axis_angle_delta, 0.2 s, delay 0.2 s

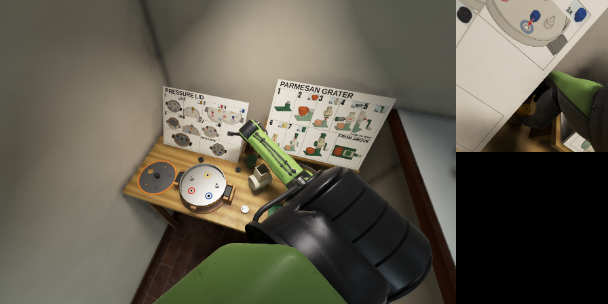R 486 -472 72, -5 -5 -100, 60 -80 1, 39, tips 15 19 124, 24 74 125, 6 74 125, -10 41 66. Base. Head -37 54. Camera 108 -44 766, 46 -35 -81, -61 -80 0

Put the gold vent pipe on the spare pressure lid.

position: 0.0 0.0 -2.1; rotation: 0.49 -0.44 -0.76 6.0; gripper: 4.0; thumb: 0.0 -0.1 0.0; index: 0.0 0.0 0.0; middle: 0.0 0.0 0.0; ring: 0.0 0.0 -0.1
base: 0.0 0.0 0.0
